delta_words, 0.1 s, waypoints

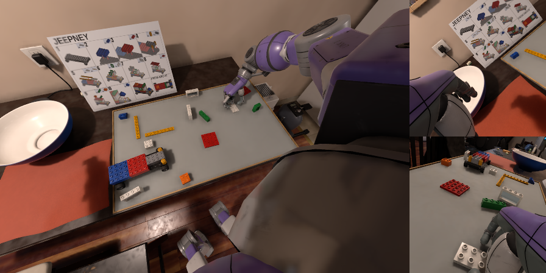R 141 518 455, 11 96 -28, -92 -1 -39, 26, tips 17 19 107, 16 75 108, 6 44 74, -10 40 66. L -512 312 52, 0 100 0, 19 0 -98, 96, tips 15 12 123, 21 -106 124, 4 -106 125, -13 -107 122. Base. Head -41 61. Camera 534, 0 87 48, 100 0 0

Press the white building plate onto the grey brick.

R right 1 down 12 near 1 tipaway 0 open 1t500500500i500500500m500499500r499500500 L left 1 tipaway 0 B500500500 E501499
